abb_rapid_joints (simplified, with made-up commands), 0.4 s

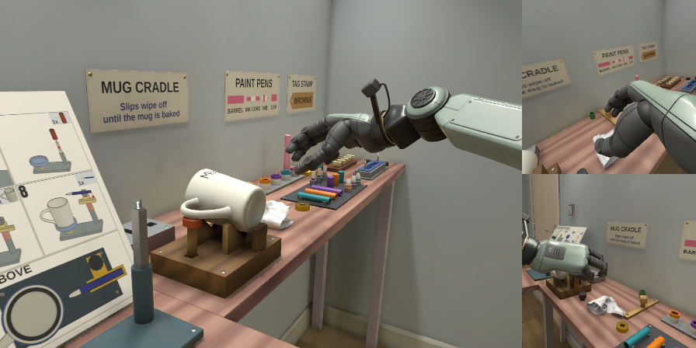R joints 79 0 95 43 -39 7, 332 -535 148, 76 -18 -63, -6 -98 20, 60, tips 20 17 149, 31 95 150, 8 96 150, -13 48 79. Torso joints 749. Base. Camera 513 215 299, -13 -96 -23, -99 13 3
MoveAbsJ [79.1,0.4,95.2,42.7,-38.5,7.3], v10, fine, tool0;
g_MoveTo 59.7;
Set_thumb [19.6,16.7,148.6];
Set_index [31.1,95.2,149.6];
Set_middle [8.3,95.8,149.8];
Set_ring [-13.5,48.0,79.3];
Set_torso [749.5];
Set_base [0.0,0.0,0.0];

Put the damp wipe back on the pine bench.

Stop;
